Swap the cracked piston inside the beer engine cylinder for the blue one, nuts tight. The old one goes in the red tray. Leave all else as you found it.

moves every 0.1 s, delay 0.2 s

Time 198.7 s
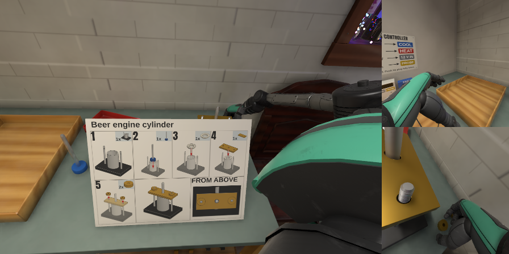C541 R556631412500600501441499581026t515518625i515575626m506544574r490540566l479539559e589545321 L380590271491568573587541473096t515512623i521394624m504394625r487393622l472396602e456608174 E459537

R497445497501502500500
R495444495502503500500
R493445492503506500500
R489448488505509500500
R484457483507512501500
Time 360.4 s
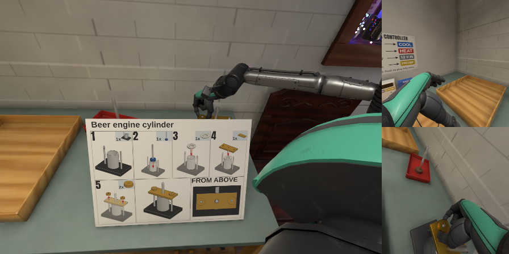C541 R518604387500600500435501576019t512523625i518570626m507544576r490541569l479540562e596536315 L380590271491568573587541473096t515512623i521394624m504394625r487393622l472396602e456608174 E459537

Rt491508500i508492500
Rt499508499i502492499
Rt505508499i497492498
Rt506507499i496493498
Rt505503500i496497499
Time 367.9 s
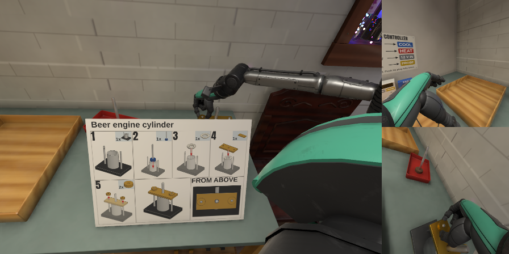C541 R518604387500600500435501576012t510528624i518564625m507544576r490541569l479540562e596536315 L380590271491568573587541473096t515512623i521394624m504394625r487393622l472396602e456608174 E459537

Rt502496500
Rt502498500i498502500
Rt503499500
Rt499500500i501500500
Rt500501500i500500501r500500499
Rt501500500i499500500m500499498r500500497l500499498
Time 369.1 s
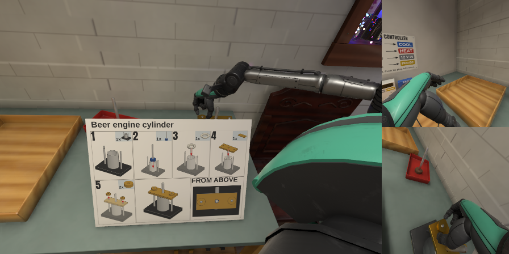C541 R518600387500600500435501576025t514519625i515575625m507543574r491540566l479539560e597535314 L380590271491568573587541473096t515512623i521394624m504394625r487393622l472396602e456608174 E459537

R520469520509505501500
R531489532514507502500
R537503537516509502500
R537509538513509502500
R535518538506509501500
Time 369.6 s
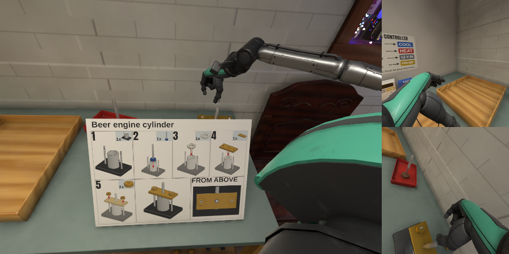C541 R525583399499599512441490580026t515518624i515575625m507543574r491540566l479539560e599530314 L380588276491568573587541473096t515512623i521394624m504394625r487393622l472396602e456606178 E459537

R533527537498508501500
R529536533492507500500
R526542530490507500500
R523547527490506500500
R520549523490505500500
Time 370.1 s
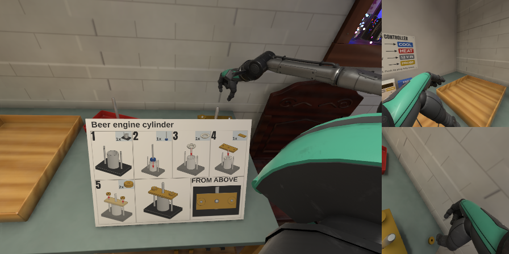C541 R544596419500599515455487588026t515518624i515575625m507543574r491540566l479539560e594536320 L380588276491568573587541473096t515512623i521394624m504394625r487393622l472396602e456606178 E459537

R517548519492504500500
R512545514494503500500
R507537508497502500500
R503526503
R501513501500501499500
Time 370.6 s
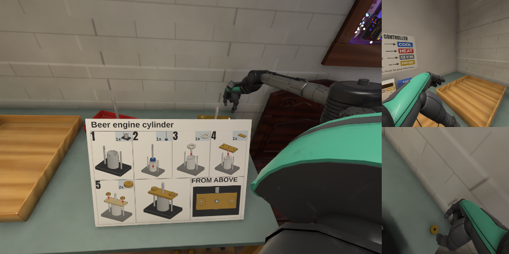C541 R553619425500600501461499592026t515518624i515575625m507543574r491540566l479539560e583549324 L380590271491568573587541473096t515512623i521394624m504394625r487393622l472396602e456608174 E459537

R500504500
hold
hold
hold
R500510501
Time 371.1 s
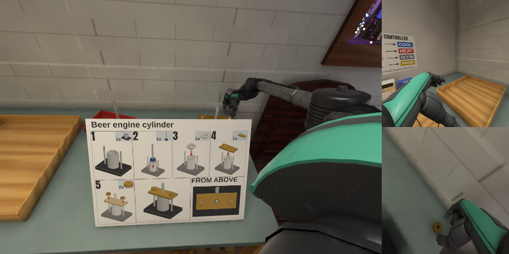C541 R554626426500600500462500593026t515518624i515575625m507543574r491540566l479539560e579553326 L380590271491568573587541473096t515512623i521394624m504394625r487393622l472396602e456608174 E459537

R500519501e490507503
R499522500
R500516501501500500500
R500510500
hold
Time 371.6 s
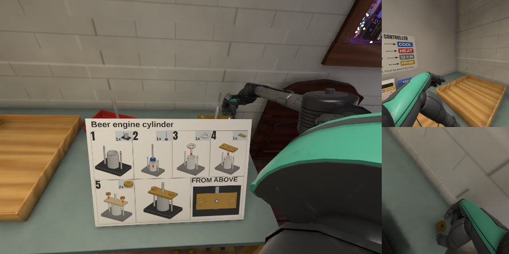C541 R552634425500600500462500592026t515518624i515575625m507543574r491540566l479539560e574556326 L379590269490568573587541473096t515512623i521394624m504394625r487393622l472396602e456608172 E459537

hold
Rt500503500i500497500
Rt500509500i500492500
Rt500512500i500488500
Rt500511500i500489500
Rt501503499i501496499l500500499
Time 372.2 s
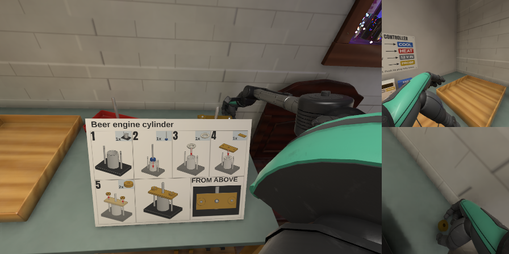C541 R552635425500600500462500592022t515521624i515572625m507543574r491540566l479539560e573557326 L379590269490568573587541473096t515512623i521394624m504394625r487393622l472396602e456608172 E459537

Rt501507498i501492498m500500498r499500497l500500498
Rt501510497i502489497m500500497l501500497
Ri501490497m500500497r500500497
Rt501511497i502490497m500500497r500500497l501501497
Rm500500497
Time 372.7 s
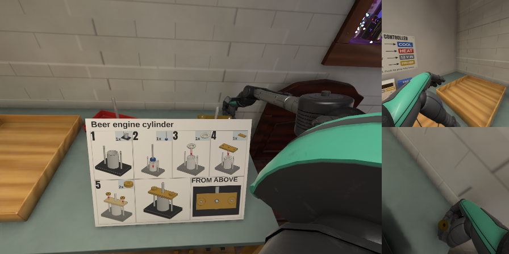C541 R552635425500600500462500592011t515528624i515565625m507543572r490540564l479539558e573557326 L379590269490568573587541473096t515512623i521394624m504394625r487393622l472396602e456608172 E459537

Rm500500497r500500497l501500498
R500498499m500500497r500500497l500500498
R500492500
R500483500t500510498i501489497m500500497r500501497l500500498
R500468499500499500500
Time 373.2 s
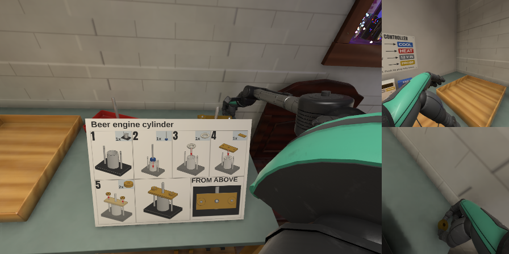C541 R552635425500600500462500592011t515529624i516565625m507543568r490540560l479540555e574556326 L379590269490568573587541473096t515512623i521394624m504394625r487393622l472396602e456608172 E459537

R500457496m500500497l500501498
R498452487500497500500
R495453478499495501500t501511497m500501498r500501499
R494455471499494501500
R493457467500493500500m500502499l500501499
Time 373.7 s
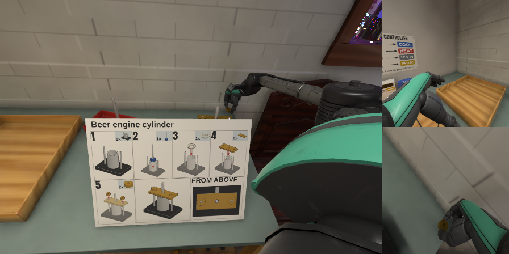C541 R552618423500600501460499592011t515528624i515565625m507543564r490541557l478540552e583547323 L379590269490568573587541473096t515512623i521394624m504394625r487393622l472396602e456608172 E459537

R492459464499492500500r499501499
R491462462499491501500
R490467459499490501500
R489471456499489501500e519481473
R489479455499489500500e517485473
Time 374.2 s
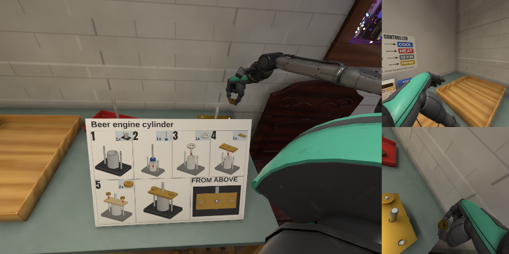C541 R548596406500600501448499586012t515529624i515565625m507545562r490542556l478542551e597533311 L379590269490568573587541473096t515512623i521394624m504394625r487393622l472396602e456608172 E459537

R491490459499491500500
R494508474498494501500
R497524489498497501500
R499529498
R500524500
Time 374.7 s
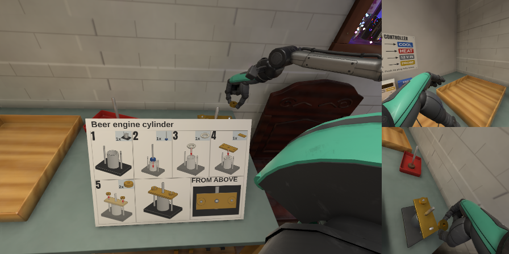C541 R545587391500600501436499577012t515529624i515565625m507545562r490543556l478542551e606524304 L380588275491568573587541473096t515512623i521394624m504394625r487393622l472396602e456606178 E459537

R500513500
hold
hold
hold
R500500500
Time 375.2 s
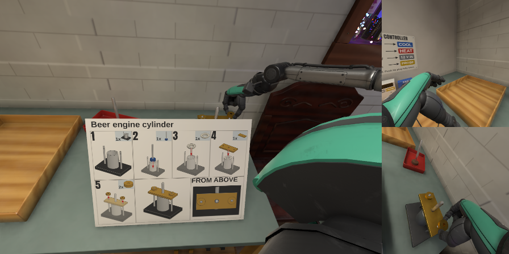C541 R543599385500600500435500576012t515529624i515565625m507545562r490543556l478542551e604527301 L379590269490568573587541473096t515512623i521394624m504394625r487393622l472396602e456608172 E459537

hold
hold
hold
R500500500
R499501501
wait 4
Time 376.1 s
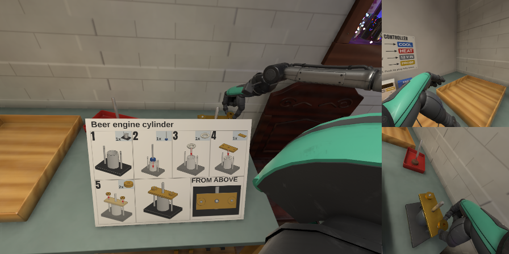C541 R543599385500600500435500576012t515529624i515565625m507545562r490543556l478542551e604527301 L379590269490568573587541473096t515512623i521394624m504394625r487393622l472396602e456608172 E459537

R500501500
R500504500
R500506500
R500505500
R500499500
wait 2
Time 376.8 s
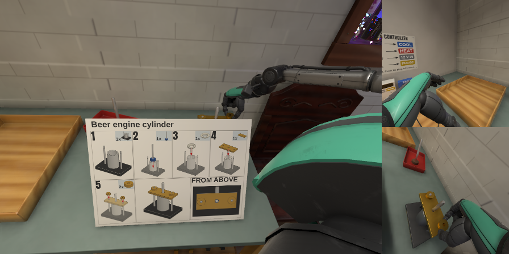C542 R544602386500600500435500576012t515528624i515565625m507545562r490543556l478542551e605529302 L380591270490568573587541473096t515512623i521394624m504394625r487393622l472396602e457610173 E459537

hold
hold
hold
hold
R501501500
R501502500
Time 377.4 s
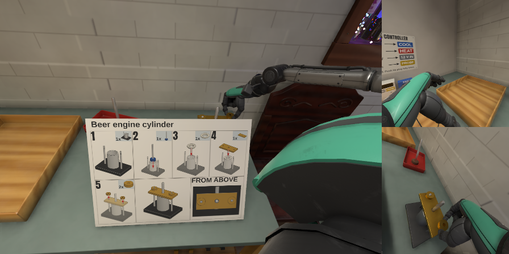C541 R543600386500600500435500576012t515529624i515565625m507545562r490543556l478542551e604527302 L379590269490568573587541473096t515512623i521394624m504394625r487393622l472396602e456608172 E459537

R500503500
R500504499
R500505499
R500505499
R500505499
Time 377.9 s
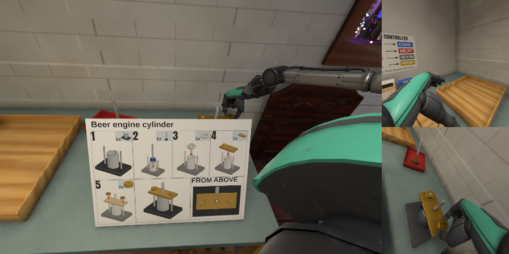C541 R543602386500600500435500576012t515529624i515565625m507545562r490543556l478542551e603527302 L379590269490568573587541473096t515512623i521394624m504394625r487393622l472396602e456608172 E459537

R500504499
R500499499
hold
hold
hold
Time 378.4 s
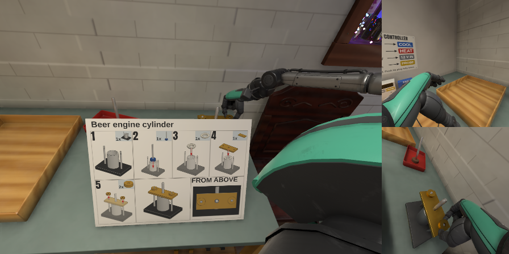C541 R543603386500600500435500576011t515529624i515565625m507545562r490543556l478542551e603527302 L379590269490568573587541473096t515512623i521394624m504394625r487393622l472396602e456608172 E459537

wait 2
Rt501507498i501492498
Rt500502500i500498500
Rt500499500i500501500
Rt500499500i500501500
Rt500498500i500502500
Rt500497500i500502500
Rt500495500i500504500m500499502r500499502l500499501
Rm500498506r500499504l500499504
Rt500496501m500498507l500499503
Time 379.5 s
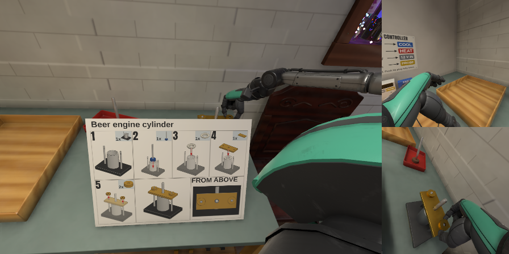C541 R543603385500600500435500576016t514526624i515569626m507545563r490543556l478542551e603527302 L379590269490568573587541473096t515512623i521394624m504394625r487393622l472396602e456608172 E459537

Rm499499507r500499506l501499505
Rm499500506
Rt501500500m500500502r500499505l500500503
Rm500500502l500500502
Rm500500502r500500502
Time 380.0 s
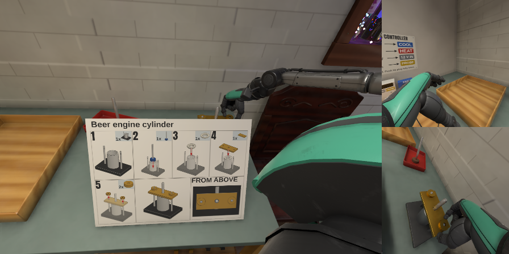C541 R543603385500600500435500576021t514521625i515572626m506543572r490541563l478540557e603527302 L379590269490568573587541473096t515512623i521394624m504394625r487393622l472396602e456608172 E459537

Rl501500501
Rr500500501l501500501
R501501500
R501503501
R500505500l500499501
R500505500
R500500500
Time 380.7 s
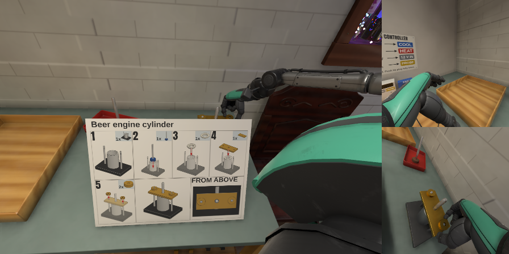C541 R543604386500600500435500576021t515522625i515572626m506543574r490540566l479540559e603528302 L379590269490568573587541473096t515512623i521394624m504394625r487393622l472396602e456608172 E459537

hold
hold
R500500500
hold
hold
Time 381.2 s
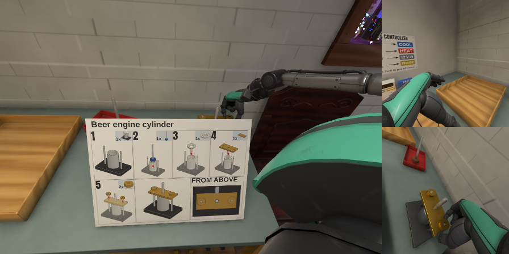C541 R543604386500600500435500576021t515522625i515572625m506543574r490540566l478539560e603528302 L379590269490568573587541473096t515512623i521394624m504394625r487393622l472396602e456608172 E459537

R500498500
R500497500
R500497500
hold
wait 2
Rt500506500i500494500
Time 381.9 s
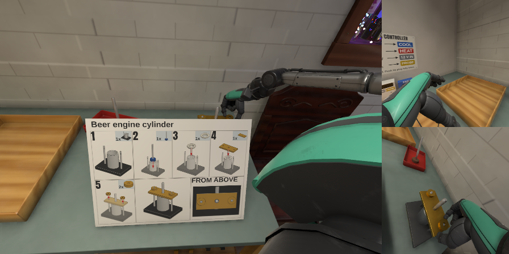C541 R543603386500600500435500576021t515522625i515572626m506543574r490540566l478539560e603527302 L379590269490568573587541473096t515512623i521394624m504394625r487393622l472396602e456608172 E459537

hold
Ri500494500
Rt500505500i500494500
Rt500505500i500499500
Rt500502500
Rt500504498i501493498
Rt501508497i502488497m500500497r500500497l501501498
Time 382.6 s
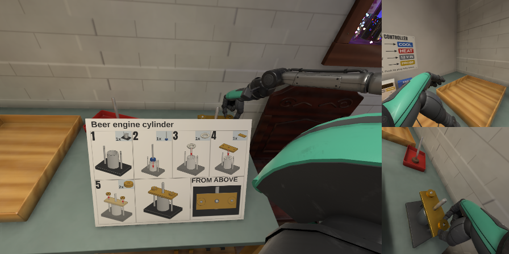C541 R543603386500600500435500576012t515529625i515567626m506543574r490540566l478539560e603527302 L379590269490568573587541473096t515512623i521394624m504394625r487393622l472396602e456608172 E459537

Rt501511497i502485496
Rm500500497r500500497l501501497
Rm500500497r500500497l501500498
Rt501511497i501488497m500500497r500500497l500500498
Rm500500497l500500498
Rm500500497r500500497l500500498
hold
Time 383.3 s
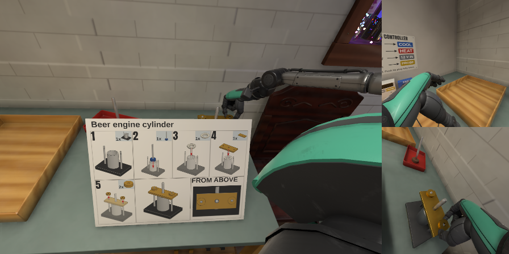C541 R543603386500600500435500576010t515529624i515565626m506543570r490540562l479540556e603527302 L379590269490568573587541473096t515512623i521394624m504394625r487393622l472396602e456608172 E459537

Rm500500497r500501497l500501498
hold
Rm500500497r500501498l500501498
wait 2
Rt501506498i501494498m500500502r500500502l500500501
Rt500496500i500504500m500500504l500499502
Rt498495500i501505500m500500504r500499503l500499503
Rt493497500i507503500m500500503r500499503
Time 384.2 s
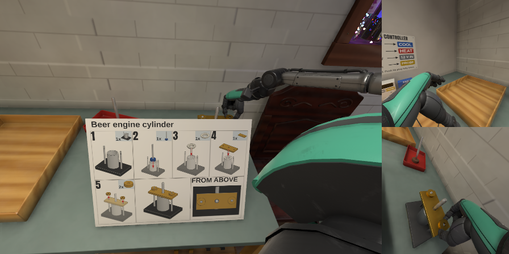C541 R543603386500600500435500576010t515529624i515566626m507543564r490541557l478541552e603527302 L379590269490568573587541473096t515512623i521394624m504394625r487393622l472396602e456608172 E459537

Rt487502500i512498500m500500502l501500502
Rt485506500i515493500m500500502r500500502l501500502
Rt489508500i510492500m500500502
Rt498510500i502491499m500500502r500500501
Rt506512499i495489498r500500501l500500501
